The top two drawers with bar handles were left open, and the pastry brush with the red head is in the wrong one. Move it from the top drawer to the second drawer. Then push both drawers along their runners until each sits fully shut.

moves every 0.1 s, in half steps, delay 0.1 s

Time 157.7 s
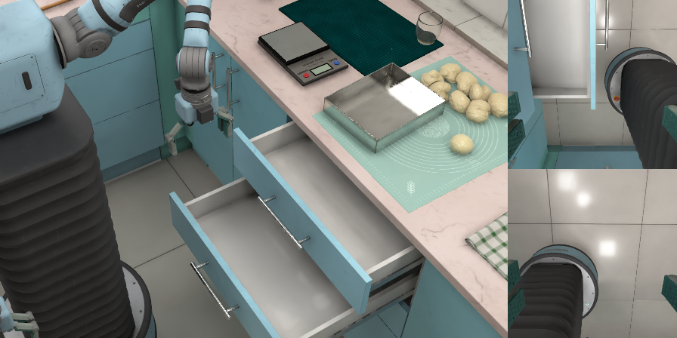C547 R375834432500600500415500447120e345795481 L473788540500600500415500447120e470698591

hold
L507498499499500499500
L530490496496504493500
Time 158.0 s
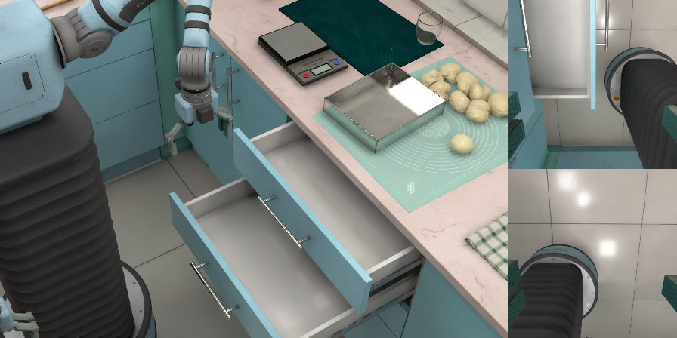C547 R375834432500600500415500447120e345795481 L473788540500600500415500447120e470698591

L569476493490508484500
L615462496486512475500
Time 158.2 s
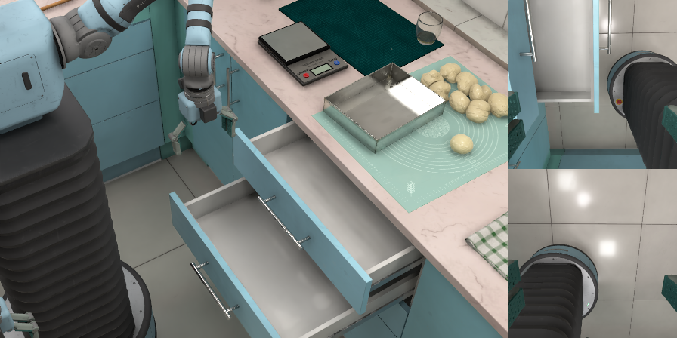C547 R375834432500600500415500447120e345795481 L477787540503600498414501449120e471699592

L654450510486510466500
L675450534490504462500
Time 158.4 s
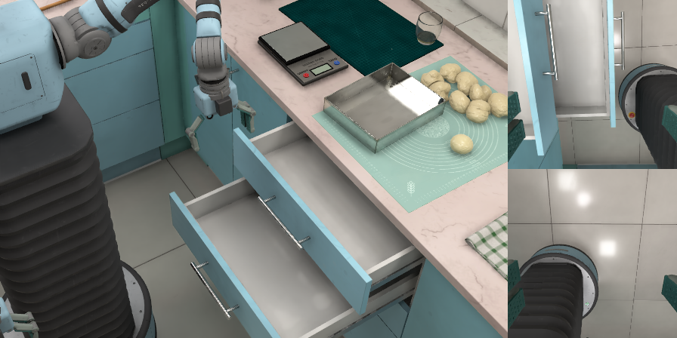C547 R375834432500600500415500447120e345795481 L490782539512599492412506453120e472704598

L681460562497498463500
L661484585506492472500
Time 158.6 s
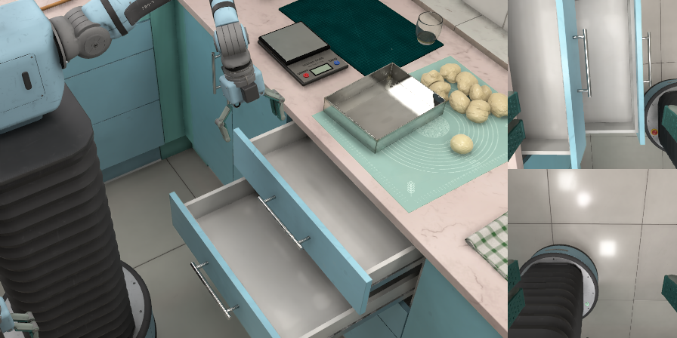C547 R375834432500600500415500447120e345795481 L508777544523596488413515453120e473714606

L626516595514486486500e516636510
Re500500500 L584548589518486501500e514632483
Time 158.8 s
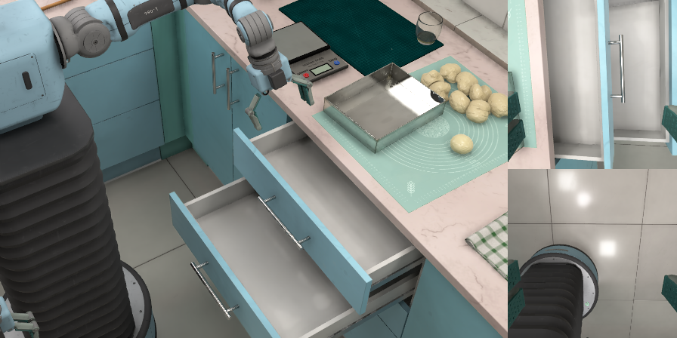C547 R375834433500600500415500447120e345795481 L524776553530595490415521451120e475726610

L543568568518490513500e510610462
L511574545520496520500
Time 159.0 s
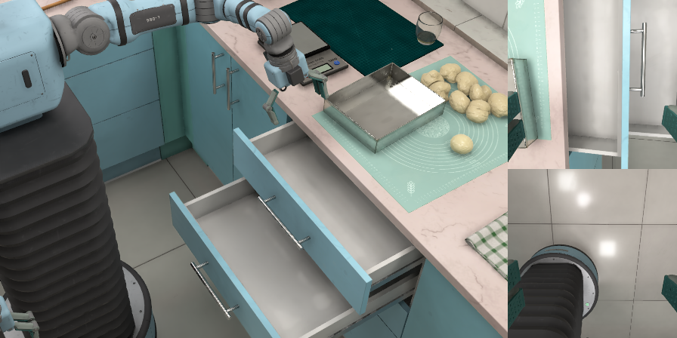C547 R375834433500600500415500447120e345794481 L531782562527596495416521449120e477739608

L494554523516500518500
L489536509511500514500
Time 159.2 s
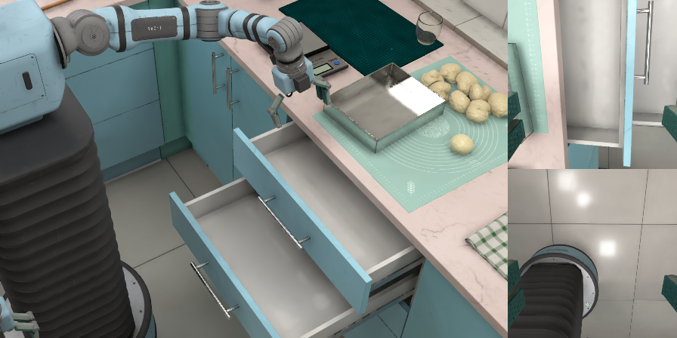C547 R375834433500600500415500447120e345795481 L532789566519598500415516450120e478750604

L492518503
hold
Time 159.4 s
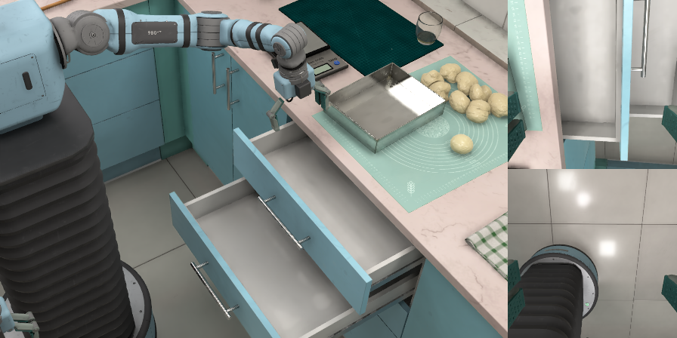C547 R375834432500600500415500447120e345795481 L531792566514599502414513450120e478754601

hold
hold
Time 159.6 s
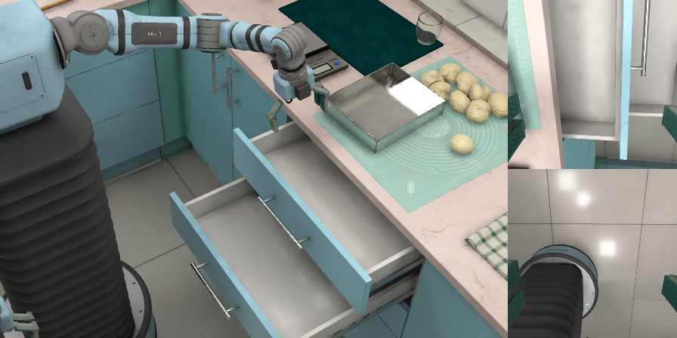C547 R375834432500600500415500447120e345795481 L531792566514599503415514450120e478755600

hold
R500502500 L500502500
R500510500e500510500 L497510500e499510501
